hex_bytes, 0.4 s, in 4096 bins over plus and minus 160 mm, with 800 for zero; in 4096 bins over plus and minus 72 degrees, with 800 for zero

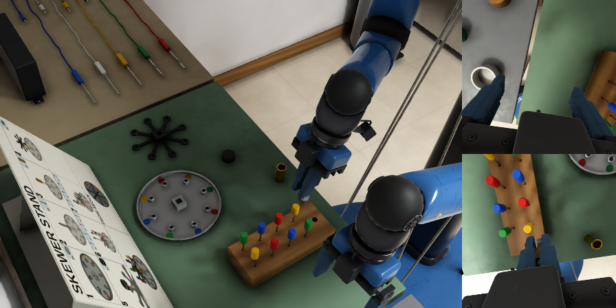R 161 831 620, -22 96 -15, -55 1 84, 9. L 208 823 403, -14 99 -10, -59 0 80, 94. Base. Camera 954, 2 77 64, 100 -3 0

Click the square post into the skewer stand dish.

907B1A8B9800800800FFF800800800800800800000800800800
